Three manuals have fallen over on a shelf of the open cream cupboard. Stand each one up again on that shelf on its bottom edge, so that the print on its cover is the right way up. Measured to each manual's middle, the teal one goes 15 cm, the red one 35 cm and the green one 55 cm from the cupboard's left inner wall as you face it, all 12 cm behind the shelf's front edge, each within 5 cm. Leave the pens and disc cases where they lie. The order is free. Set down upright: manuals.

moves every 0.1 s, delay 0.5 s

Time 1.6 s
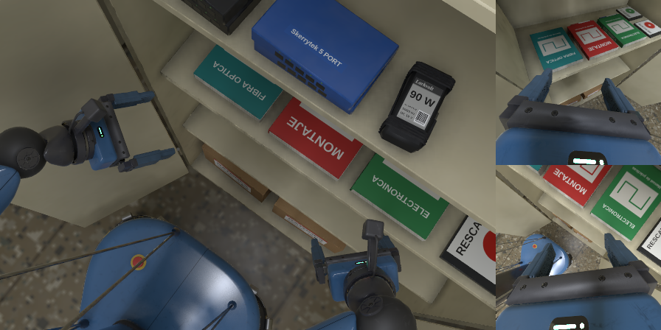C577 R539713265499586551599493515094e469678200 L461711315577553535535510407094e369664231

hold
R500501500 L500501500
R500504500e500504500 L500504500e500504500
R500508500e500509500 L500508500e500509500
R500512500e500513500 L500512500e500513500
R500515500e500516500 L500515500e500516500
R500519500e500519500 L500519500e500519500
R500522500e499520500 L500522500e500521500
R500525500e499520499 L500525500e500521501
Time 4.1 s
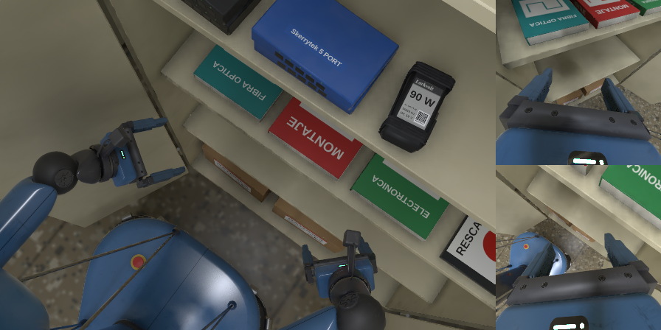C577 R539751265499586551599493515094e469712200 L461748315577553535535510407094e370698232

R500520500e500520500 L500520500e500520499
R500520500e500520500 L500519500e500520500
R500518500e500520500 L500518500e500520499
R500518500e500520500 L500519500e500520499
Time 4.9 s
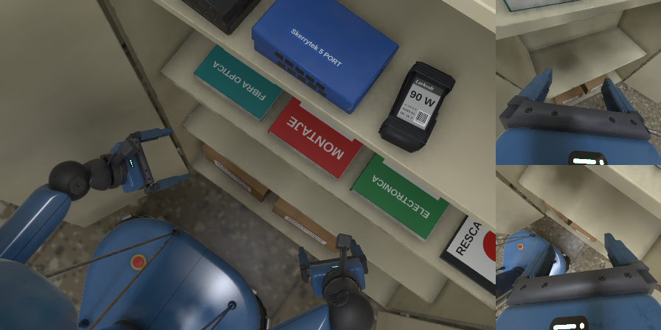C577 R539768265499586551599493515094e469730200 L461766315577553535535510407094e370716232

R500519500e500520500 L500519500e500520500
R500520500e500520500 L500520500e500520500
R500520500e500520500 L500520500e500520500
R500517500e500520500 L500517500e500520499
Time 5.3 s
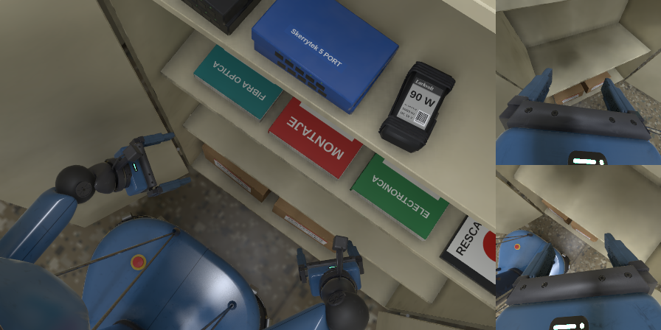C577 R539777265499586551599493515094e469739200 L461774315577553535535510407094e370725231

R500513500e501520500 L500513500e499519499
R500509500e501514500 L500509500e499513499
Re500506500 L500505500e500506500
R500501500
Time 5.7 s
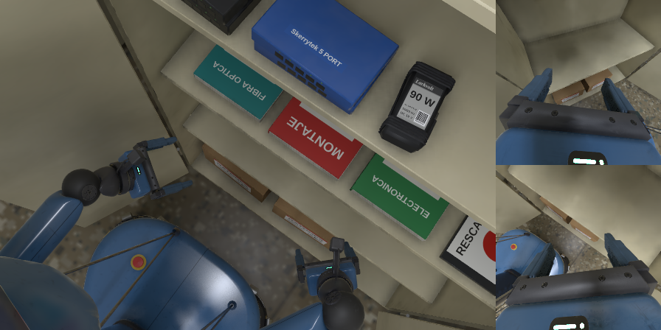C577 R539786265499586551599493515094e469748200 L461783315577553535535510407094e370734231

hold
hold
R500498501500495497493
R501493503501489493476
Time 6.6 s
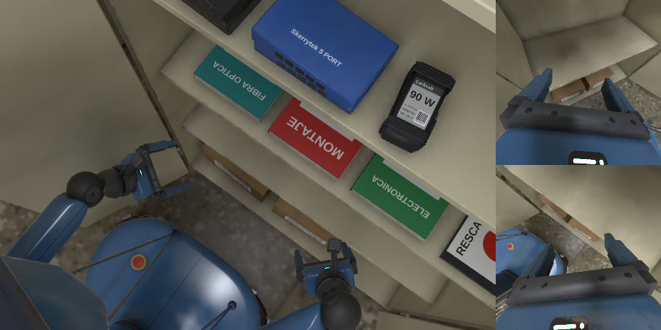C577 R539791265499586551598491518094e469756200 L461788315577553535535510407094e370742231

R503479509502467480500
R503479509502467479500
R503479510503467479500
R503479510503467479500
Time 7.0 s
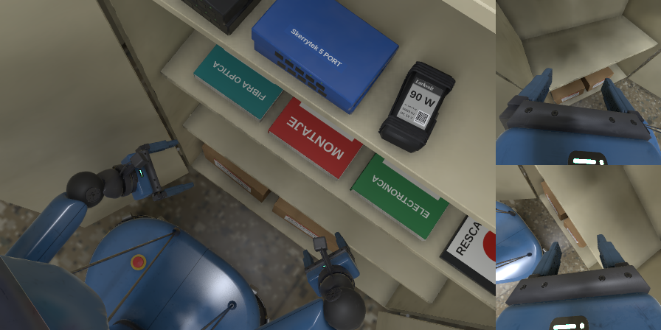C577 R540784268498585553580470551061e473757202 L461788315577553535535510407094e370742231

R503479509503467479500
R503479508503468478500
R503480506504468478500
R504481503505469478500
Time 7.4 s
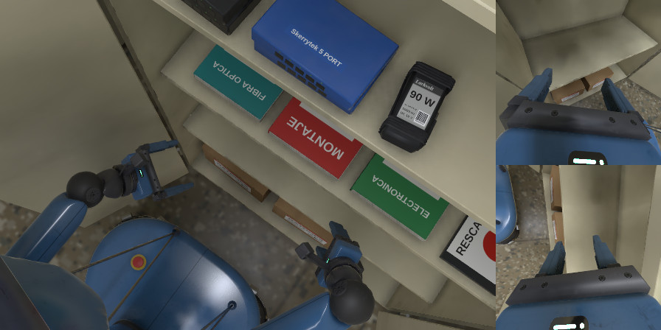C577 R541774272498584554533449580054e479758205 L461788315577553535535510407094e370742231

R505482501507469477500
R504483498508470476500
R504483496508471475500
R504482496508472474500
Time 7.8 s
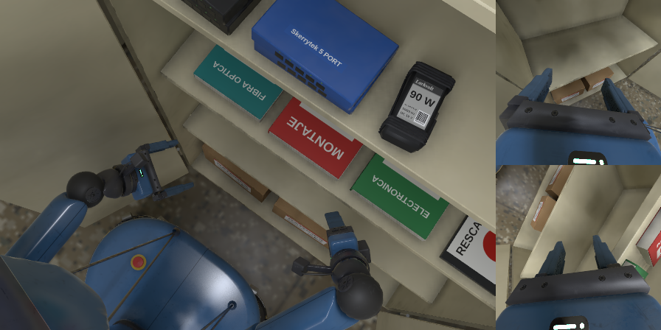C577 R543765276498582557474445579054e485758208 L461789315577553535535510407094e370742231

R504482497509472474500
R504482497509473473500
R505483496508474472500
R505483496508475472500
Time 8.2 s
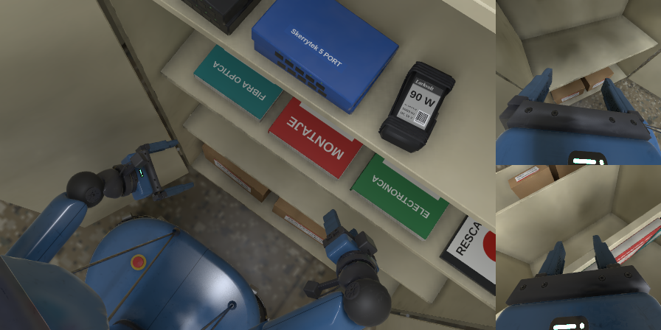C577 R544757277498577563425457550054e488758210 L461789315577553535535510407094e370742231

R504482496508475471500
R504482496508476470500
R504482496508477469500
R504482497508478468500
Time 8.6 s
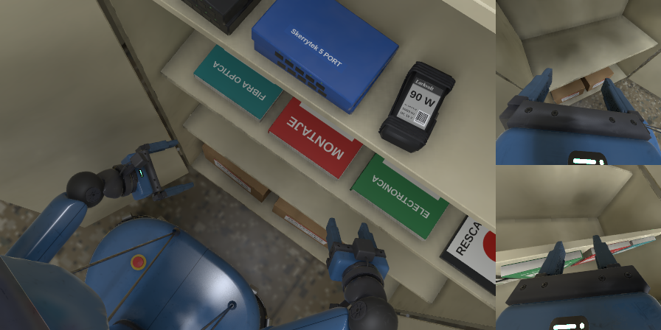C577 R546749275499569572401489509054e488758210 L461789315577553535535510407094e370742231

R505483498508480469500
R509485504505482471500
R516488512501485474500
R525493525496489480500
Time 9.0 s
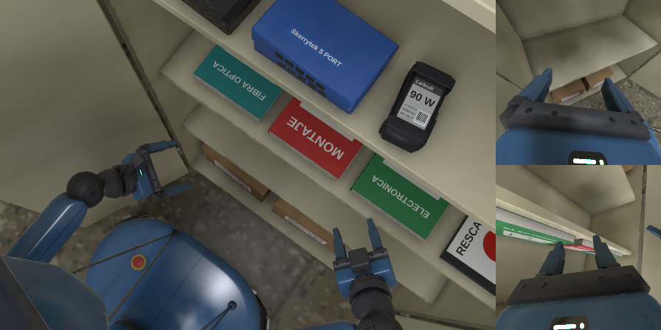C577 R548741273499561579410534473054e491758210 L461789315577553535535510407094e370742231

R533496536491494484500
R537498543489497486500 L500500500
R539499545488498488500
R536501542488499490500
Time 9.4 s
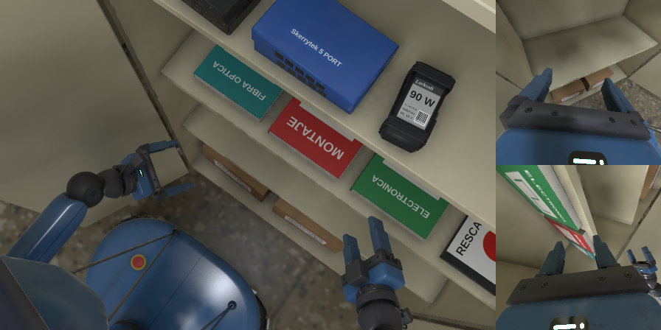C577 R551734273500553585447572456054e494758211 L461788315577553535535510407094e370742231

R532503537490499491500
R525507530492498493500
R519509523494499496500
R513509516496500498500
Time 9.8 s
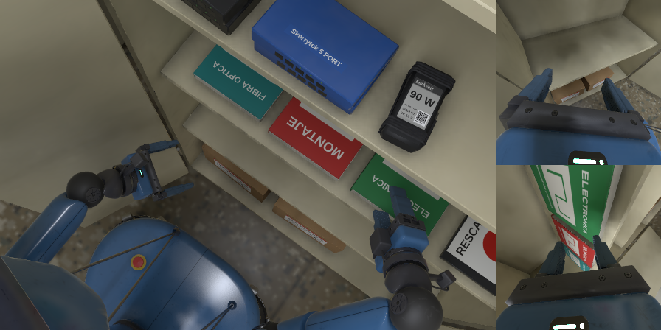C577 R564732287505561579473577442054e511754219 L461789315577553535535510407094e370742231

R508506510498500499500
R503503505
hold
R500500499500500500500
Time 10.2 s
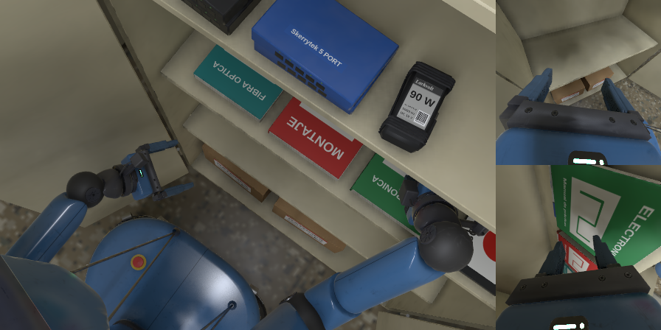C577 R578733303511572569485570430054e524747232 L461789315577553535535510407094e370742231

hold
R500501500
R500506500
R500511500
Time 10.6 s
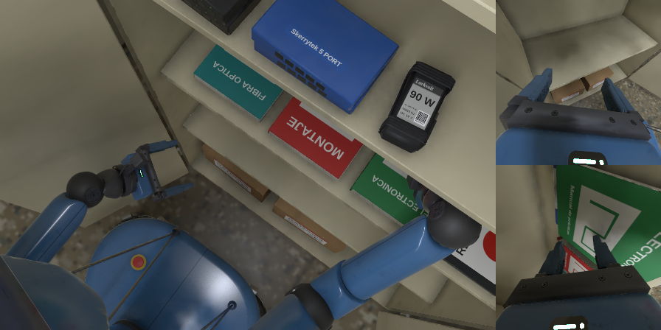C577 R582736309512574566487567427054e526745236 L461789315577553535535510407094e369742231

R500509500
R500505500
R500503500
R499503499
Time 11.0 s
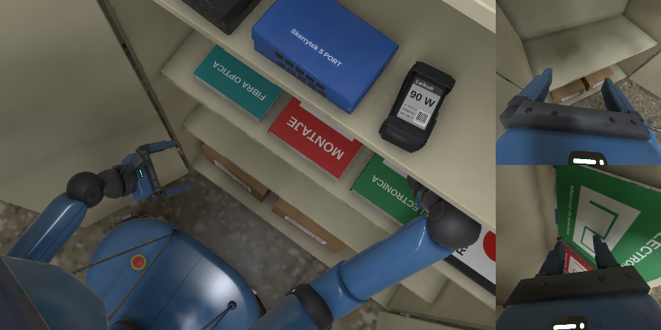C577 R582736308512574566487567427054e526745236 L461789315577553535535510407094e370742231

R497503496500501500500
R493503492499503501500
R488504485499505501500
R484504480500507500500
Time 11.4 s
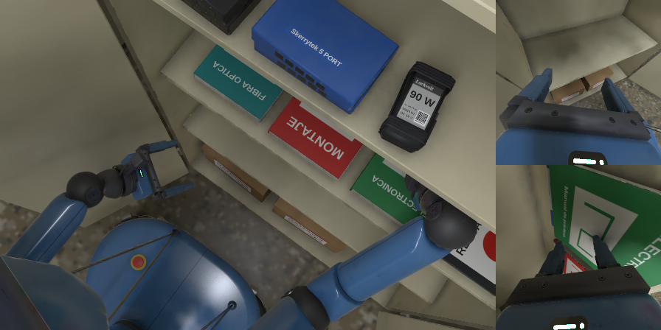C577 R582740308512574566487567427053e524746234 L461788315577553535535510407094e370742231

R481504476500508500500
R480504475500508501500
R481504476499508501500
R482504477499507501500
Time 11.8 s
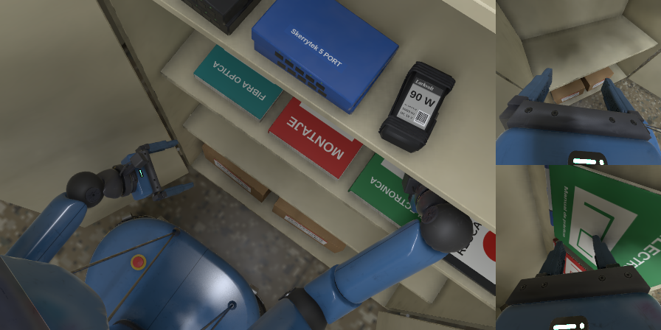C577 R581740307513574566486567427053e522747233 L461789315577553535535510407094e370742231

R486504482499506501500
R491504488499504500500
R495504495
hold
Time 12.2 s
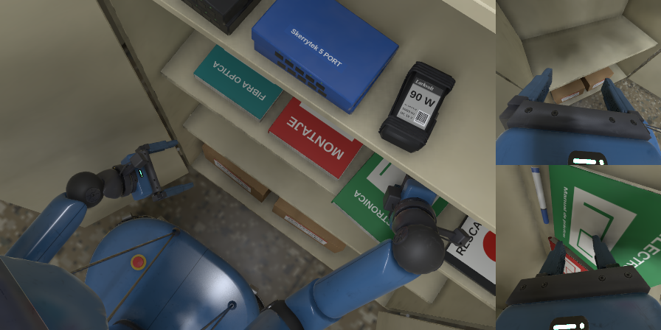C577 R573740297521574565478568430052e514752227 L461789315577553535535510407094e370742231

hold
R499500499500500501500
R498495498501499501500
R496487494505496500500
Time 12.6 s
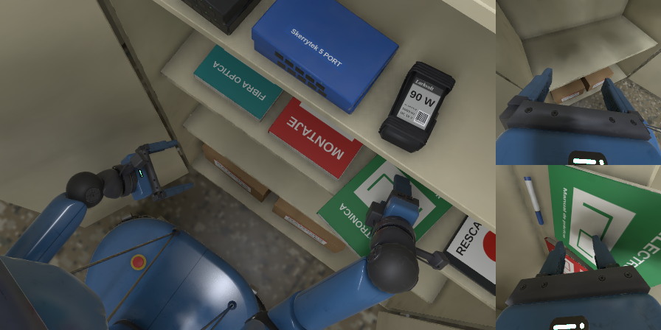C577 R567740290526574562472568432052e507755222 L461788315577553535535510407094e370742231

R492482488510493499500
R488487480513491499500
R485494474514490499500
R483497471515490499500
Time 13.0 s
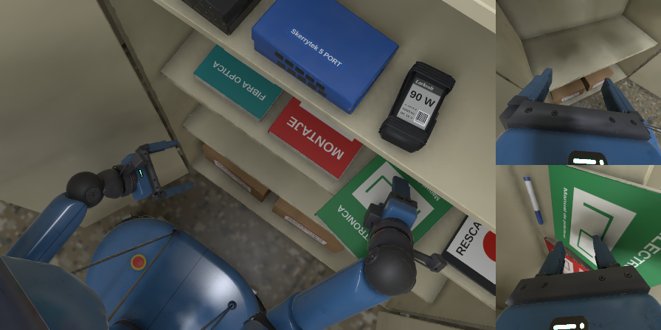C577 R567739289526574562471568432054e506755222 L461789315577553535535510407094e370742231

R483499471515490499500
R483499471515489499500
R482499471515489499500
R482499469515489499500
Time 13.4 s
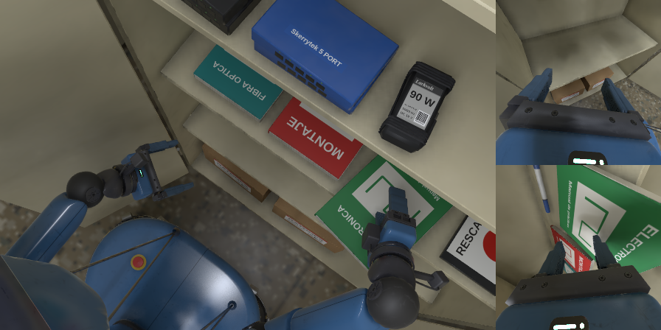C577 R563734282519563575479578440054e504756218 L461789315577553535535510407094e370742231

R482498469515489499500
R485498474513491499500
R489500481509493499500
R494501490505496500500
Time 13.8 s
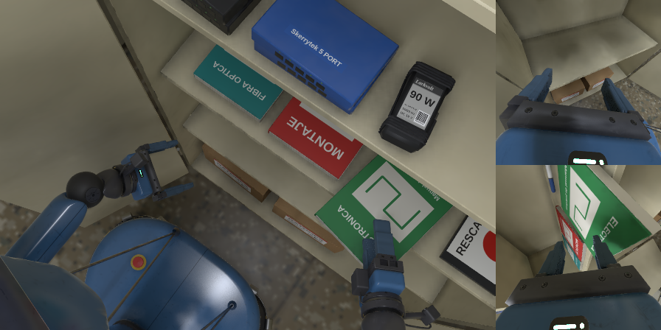C577 R555733269507543590489590457054e491758210 L461788315577553535535510407094e370742231

hold
R499500500
hold
R500501500500499500500
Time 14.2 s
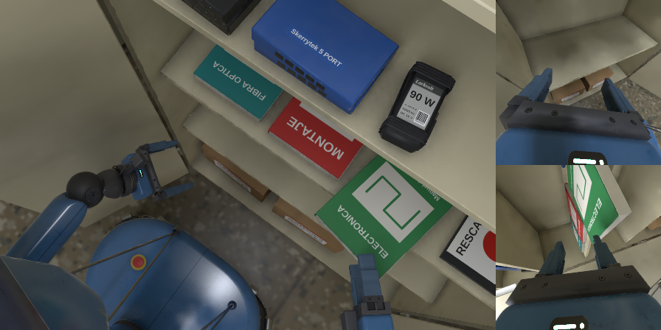C577 R548732257495524597496597476054e482758210 L461788315577553535535510407094e370742231

R500506499502498500500
R500512498504497500500
R500520497507495499500
R500527496510493499500
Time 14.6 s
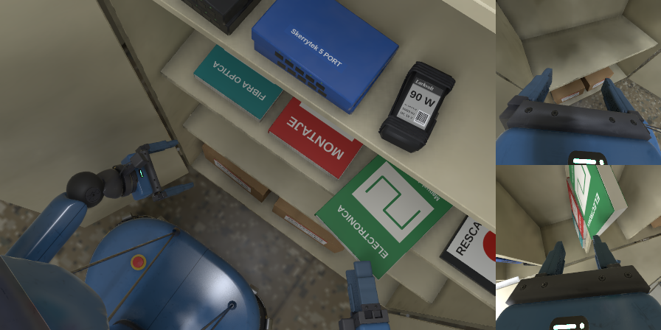C577 R547732255493521598496598479054e482758210 L461789315577553535535510407094e370742231

R503528498510492499500
R508524503509493499500
R514516511506496500500
R520508518503498500500
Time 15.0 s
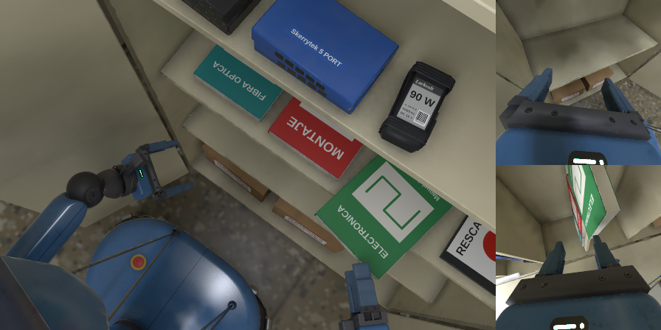C577 R547736255489517598497599483054e481758210 L461789315577553535535510407094e369742231

R524503522501499500500 L500500500
R524501522500499500460
R518500517500500500460
R512499511500500500460
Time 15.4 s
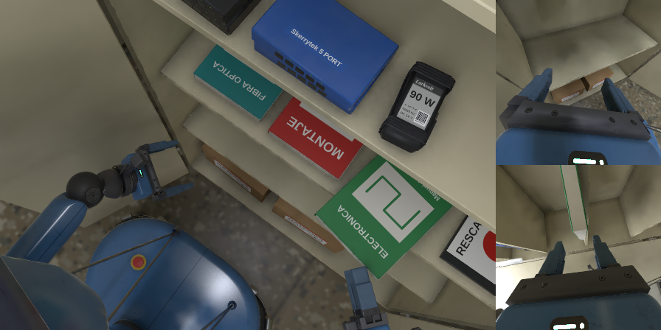C577 R549747255479502598500600498054e483758210 L461788315577553535535510407094e370742231

R506499505500500500460
R502500502500500500463
R500500500500501500500
hold
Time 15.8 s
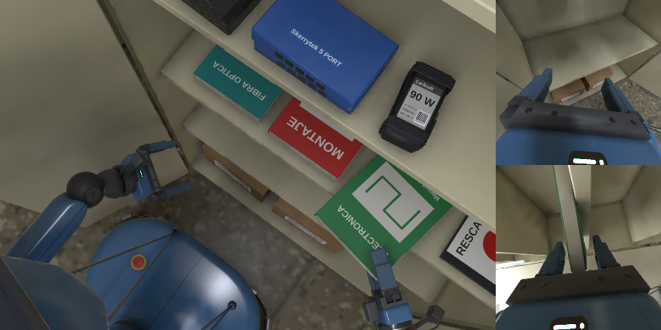C577 R559749264476500597500600500054e492758209 L461789315577553535535510407094e369742231

hold
R500497500
R499491500499501501500
R499479501497503504500
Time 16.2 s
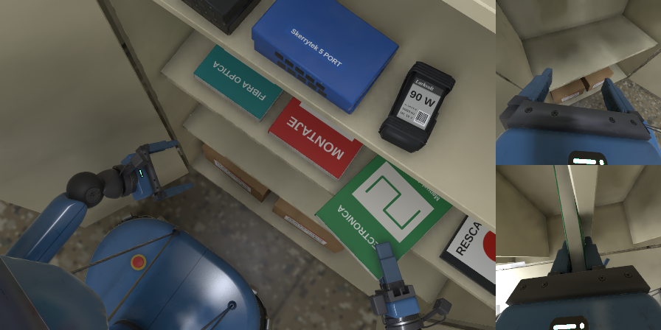C577 R561749266476500597500600500026e496758209 L461788315577553535535510407094e369742231

R498468502495505507500
R498460504494507510500
R499456506492508512500
R500457508492509514500
